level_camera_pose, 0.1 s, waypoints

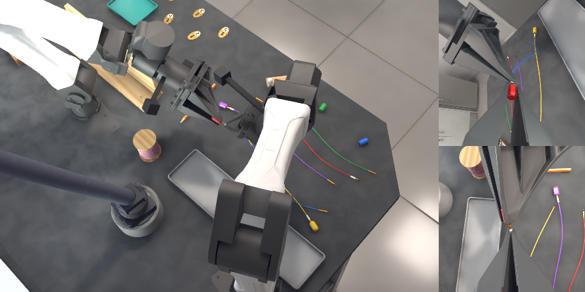R -66 925 514, -47 84 26, 47 -1 89, 2. L -94 920 528, 81 40 -42, -51 83 -21, 11. Camera 1073, -8 89 45, 100 9 0
R483731378453584526547499589002 L477730382581540458449583479011

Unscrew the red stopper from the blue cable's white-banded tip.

R483731378453585525547500588000 L477730382581540458449583479008
